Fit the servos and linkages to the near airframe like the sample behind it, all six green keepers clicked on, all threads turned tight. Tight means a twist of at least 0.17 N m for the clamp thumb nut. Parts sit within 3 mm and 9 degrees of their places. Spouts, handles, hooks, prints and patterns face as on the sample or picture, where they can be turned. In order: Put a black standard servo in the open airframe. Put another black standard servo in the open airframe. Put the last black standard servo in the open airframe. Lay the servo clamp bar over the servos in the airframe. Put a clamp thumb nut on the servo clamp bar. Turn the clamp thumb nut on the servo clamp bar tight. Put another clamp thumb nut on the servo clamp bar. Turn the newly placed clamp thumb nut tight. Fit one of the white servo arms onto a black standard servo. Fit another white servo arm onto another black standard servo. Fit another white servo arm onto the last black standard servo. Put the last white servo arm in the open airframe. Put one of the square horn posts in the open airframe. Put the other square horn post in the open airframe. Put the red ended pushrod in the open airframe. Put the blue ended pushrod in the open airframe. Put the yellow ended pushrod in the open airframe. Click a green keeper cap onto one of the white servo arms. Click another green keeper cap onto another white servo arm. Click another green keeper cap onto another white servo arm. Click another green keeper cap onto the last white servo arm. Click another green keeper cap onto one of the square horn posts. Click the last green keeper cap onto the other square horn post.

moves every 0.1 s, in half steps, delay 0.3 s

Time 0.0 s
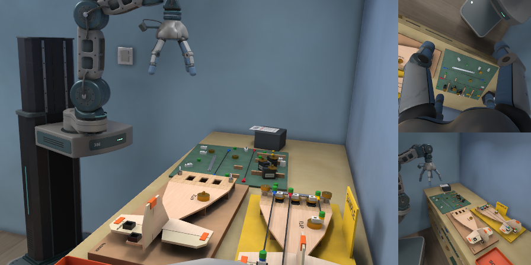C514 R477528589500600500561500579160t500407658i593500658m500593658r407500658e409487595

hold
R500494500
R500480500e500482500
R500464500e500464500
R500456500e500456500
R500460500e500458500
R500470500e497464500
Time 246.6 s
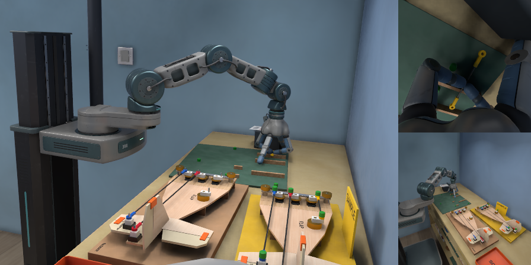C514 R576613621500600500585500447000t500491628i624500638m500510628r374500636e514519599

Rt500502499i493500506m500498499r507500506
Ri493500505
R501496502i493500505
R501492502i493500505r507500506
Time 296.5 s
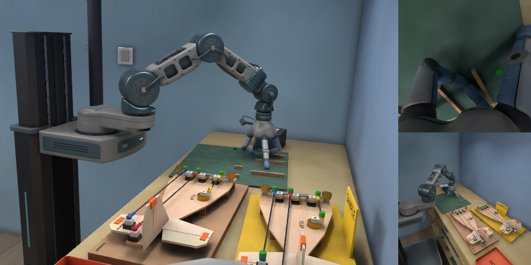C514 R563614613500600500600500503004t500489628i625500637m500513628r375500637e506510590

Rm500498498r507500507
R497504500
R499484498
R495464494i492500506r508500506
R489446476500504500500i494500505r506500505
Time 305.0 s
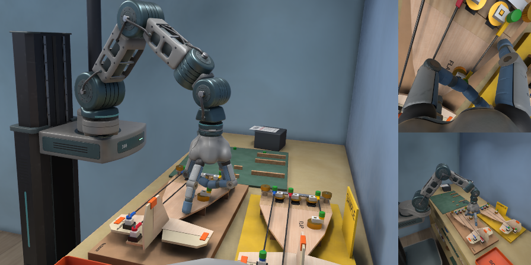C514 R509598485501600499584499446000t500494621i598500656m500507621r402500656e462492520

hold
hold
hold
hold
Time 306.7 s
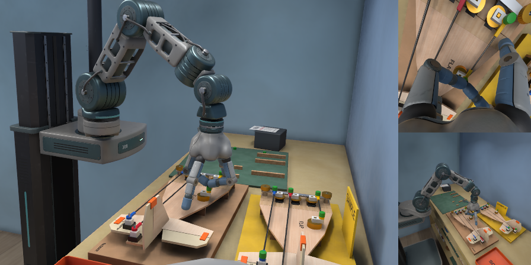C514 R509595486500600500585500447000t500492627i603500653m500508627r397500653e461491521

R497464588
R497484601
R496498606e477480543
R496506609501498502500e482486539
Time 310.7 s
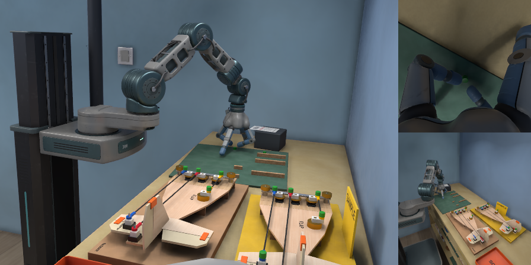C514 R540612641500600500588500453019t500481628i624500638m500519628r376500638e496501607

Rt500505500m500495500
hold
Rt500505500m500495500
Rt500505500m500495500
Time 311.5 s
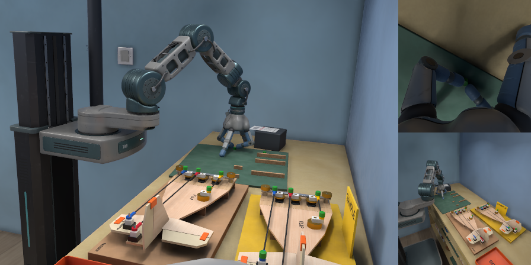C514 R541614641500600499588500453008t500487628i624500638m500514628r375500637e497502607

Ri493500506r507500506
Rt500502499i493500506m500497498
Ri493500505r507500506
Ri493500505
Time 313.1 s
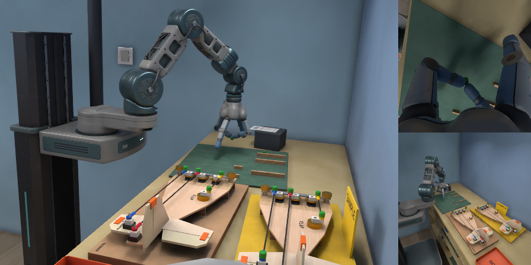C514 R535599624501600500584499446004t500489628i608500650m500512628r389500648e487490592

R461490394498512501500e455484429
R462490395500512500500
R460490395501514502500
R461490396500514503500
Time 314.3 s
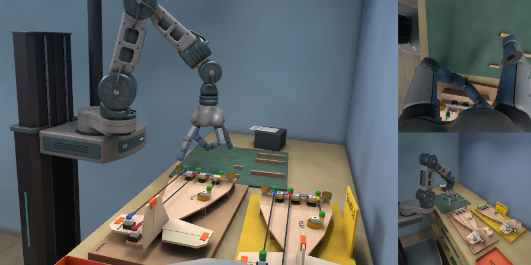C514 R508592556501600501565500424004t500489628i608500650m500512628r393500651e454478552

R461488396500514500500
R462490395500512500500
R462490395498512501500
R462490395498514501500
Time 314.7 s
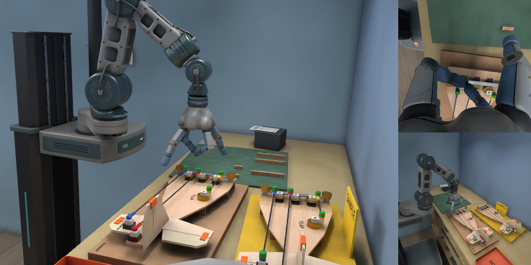C514 R499589534500600500557500418004t500489628i608500650m500512628r393500651e446478545

R461490396498514501500e481508462
R461490396500514500500
R460490395499514498500
R462490395497512500500
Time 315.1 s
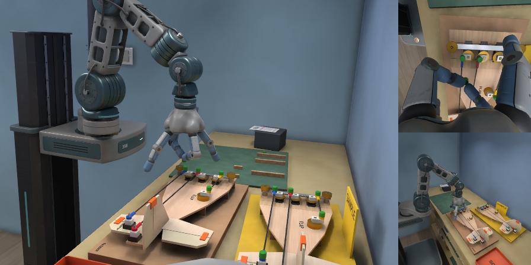C514 R491587511500600501549500413004t500489628i608500650m500512628r393500651e441478538

R462490395498512501500
R462490395500514500500
R462490395500514500500
R461492396498512501500
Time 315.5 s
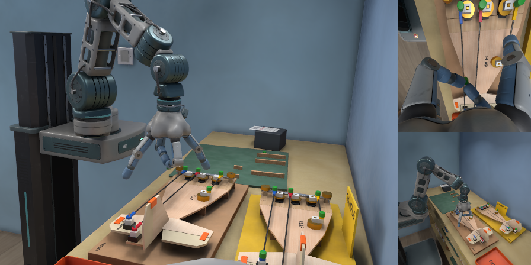C514 R482585488500600500540500408004t500489628i608500650m500512628r393500651e437480529

R461496396497512500500
R463502400497514500500
R468516416498512501500
R478530436498508501500
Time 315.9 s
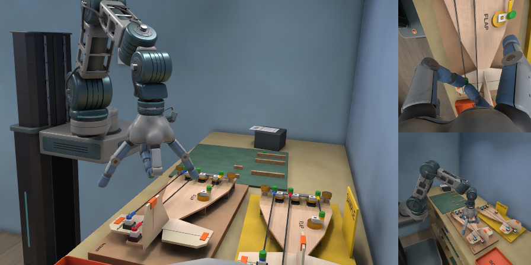C514 R473583465500600501531501405004t500489628i608500650m500512628r393500651e437485518

R489542463497506500500
R496544485
R499528498
hold
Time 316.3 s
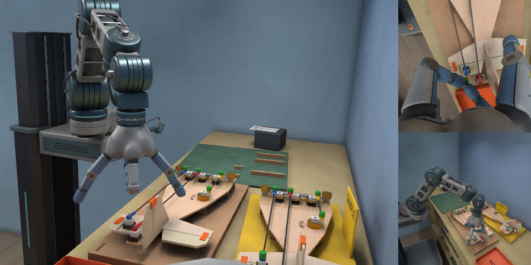C514 R466586447500600501523501403004t500489628i608500650m500512628r393500651e437492506

hold
hold
R501504502
R500510500
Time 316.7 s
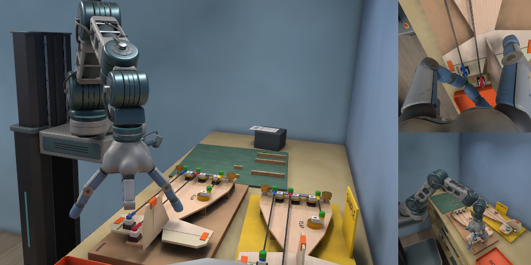C514 R466592445500600500522500402004t500489628i608500650m500512628r393500651e438494503

R500512500
R500512500
R500512500
R500512500
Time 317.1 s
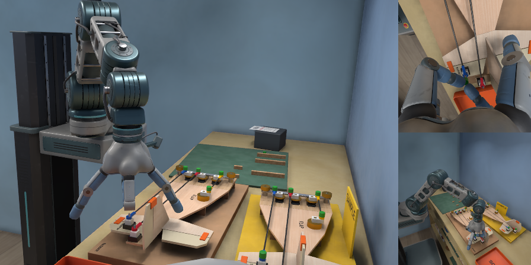C514 R466593445500600500522500402004t500489628i608500650m500512628r393500651e438494503

R500508500
hold
hold
hold
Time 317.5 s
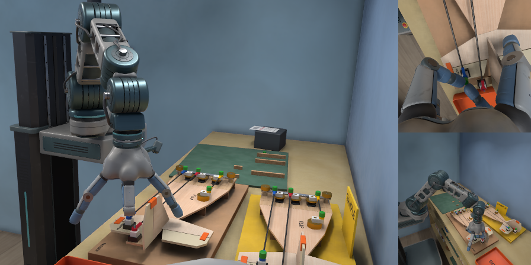C514 R466596445500600500522500402004t500489628i608500650m500512628r393500651e438495502

Rt500501500m500499500
Rt500499500m500501500
Rt500496500m500504500
Rt500495500
Ri506500496r494500496
Ri511500492r489500492
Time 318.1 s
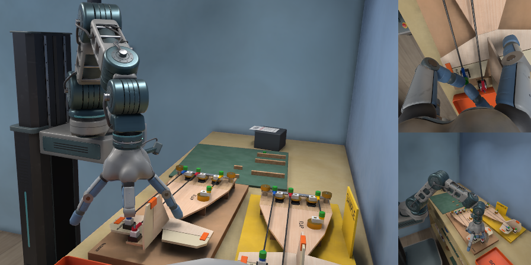C514 R466596445500600500522500402004t500489628i608500650m500512628r393500651e438495502

Ri512500491r488500491
Ri510500492r490500492
R503494500i507500495r493500495e494502499
R506488501t500505500i505500496m500495500r495500496
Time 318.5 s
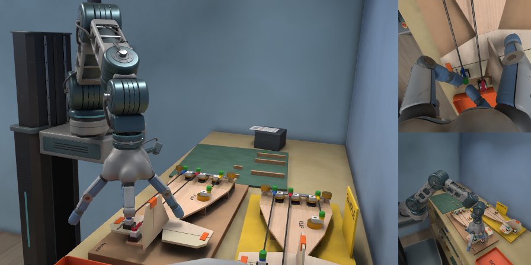C514 R466596445500600500522500402012t500484628i612500647m500515628r388500648e438495502

hold
Rt500505500m500495500
Rt500506499m500495499
Rt500505500m500495500
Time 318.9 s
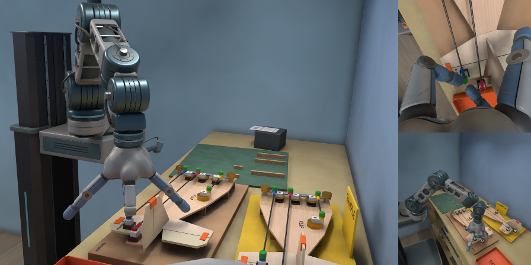C514 R466595445500600500522500402011t500485628i623500639m500515628r377500639e438495502

R500506500t500501499m500499499
R500514500t500502498i498500501m500497497r501500501
R500516500t500502498i496500504m500497497r504500503
R498514501i495500505r505500504
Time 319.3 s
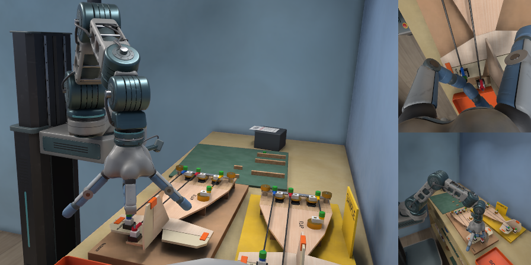C514 R466595445500600500522500402000t500492628i624500638m500509628r376500638e438495502

R498518501t500502499i493500505m500495498r506500505
R500522500t500503499i493500505m500495498r507500505
R500526500t500502500i493500505r507500505
R500530500i493500505r507500505
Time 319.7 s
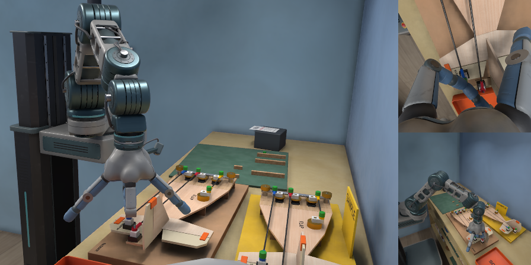C514 R466596445500600499522499402000t500493625i621500641m500508625r379500641e438496502

R498534501i493500505r507500505
R498536501i493500505r507500505
R498536501i493500504r507500504
Ri493500504r507500504
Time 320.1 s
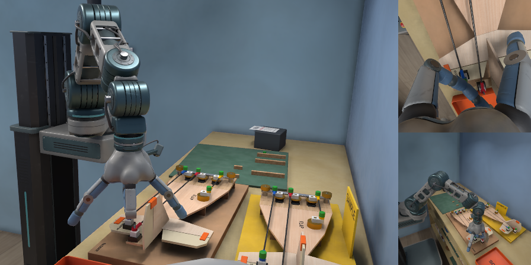C514 R466597445501600499522499402000t500493623i613500647m500507623r387500647e438496501

Ri494500503r507500504
Ri494500503r507500504
R498532501i495500502
R498524501i496500502
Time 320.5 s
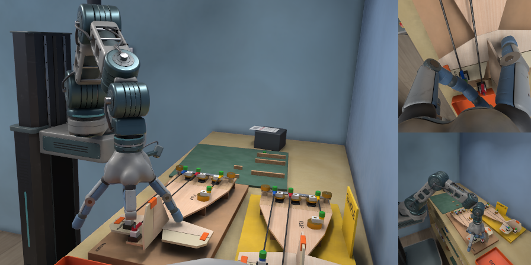C514 R466598445501600498522498402000t500494621i604500652m500507621r395500652e438497501

R498516501
R498508501r501500500
R500500500
R500492500t500499503i507500496m500499502r493500496
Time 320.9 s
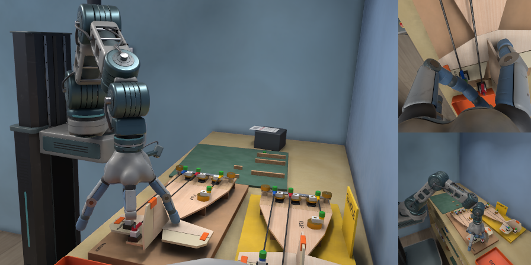C514 R466598445501600498522498402000t500494622i598500655m500507622r402500656e438497501

R501480502t500495502i517500490m500504502r483500490
R501462504t500488501i520500487m500512501r480500488
R505448509500498500500t500489501
R516448531500490500500i512500491r487500490
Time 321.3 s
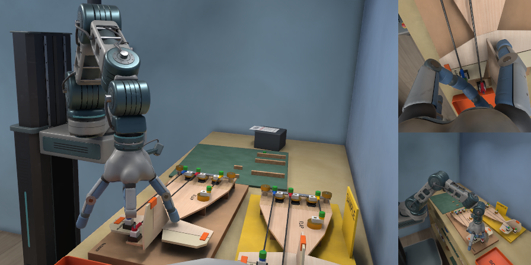C514 R466596445500600500522500402000t500493626i598500655m500507626r401500655e438496502

R531454557500480500500r492500493
R544470580501474502500i505500496
R551486592501472502500i503500497
R554498597503470500500
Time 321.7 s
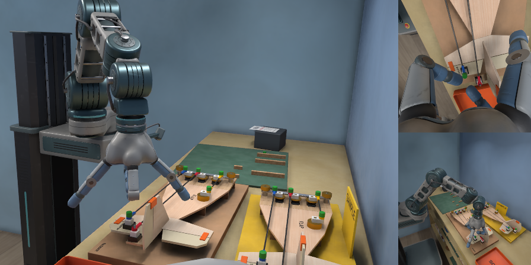C514 R468587448500600499525499403018t500481627i618500643m500518627r381500643e437491507

R554502597502470499500e509484544
R554506597500472500500e509486541
R553508598500472500500
R554508600503472500500
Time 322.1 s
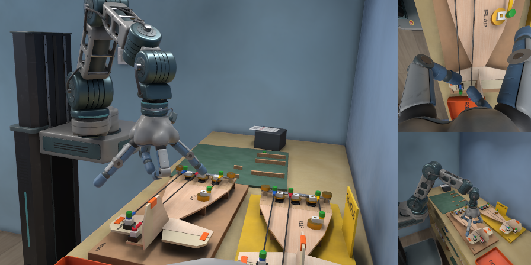C514 R478583467500600500544500410019t500480628i623500638m500519627r376500638e440485518

R556508599503472500500
R554508597500470500500
R554508597500470500500
R553508598502472499500
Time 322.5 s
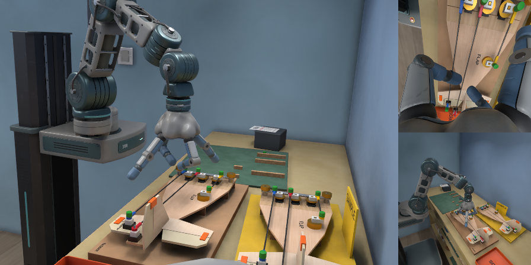C514 R490584488500600499563500422019t500480628i624500638m500519627r376500638e442482528

R554508597502472499500
R553508595501470502500
R554508597501470502500
R553508598502472499500
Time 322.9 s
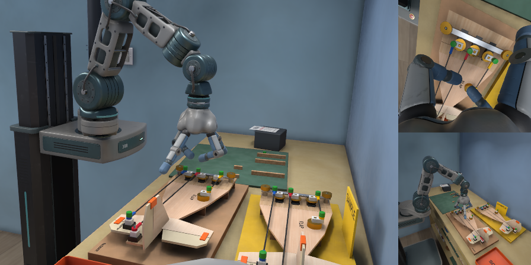C514 R502586509500600499578499437019t500480628i624500638m500519627r376500638e448480535

R553506598502472499500
R554506597500472500500e543510533
R554508597500472500500
R552508597502470499500
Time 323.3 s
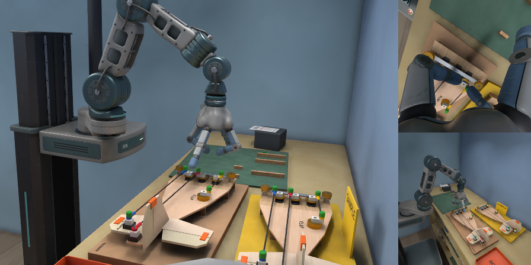C514 R514588530500600500590500456019t500480628i624500638m500519627r376500638e457481543

R554508597502470499500
R554508597500472500500
R554508597500472500500
R553506598502470499500
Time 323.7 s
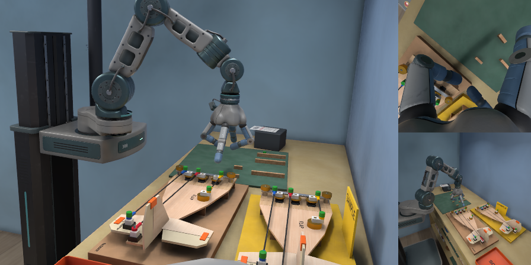C514 R526589551500600500597500477019t500480628i624500638m500519627r376500638e467483551

R553508598502470499500
R554508597500472497500
R554508597499472498500
R554506597500472500500
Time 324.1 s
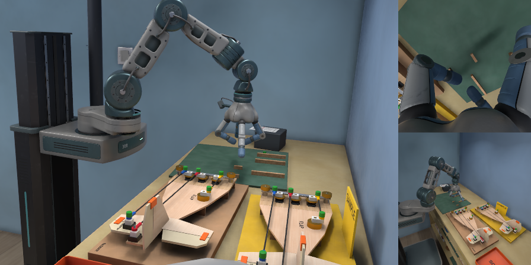C514 R538591573499600500600501498019t500480628i624500638m500519627r376500638e479487561

R554508597502472499500
R553510595502472499500
R552512597500470497500e545548561
R550520595500470497500
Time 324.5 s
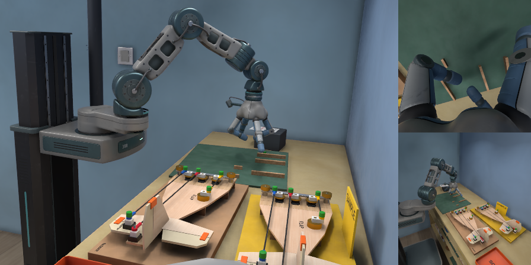C514 R550592594499600500598501520019t500480628i624500638m500519627r376500638e490493574

R547528587500474500500
R542538574500476500500
R533548556500480497500
R519550531500488497500
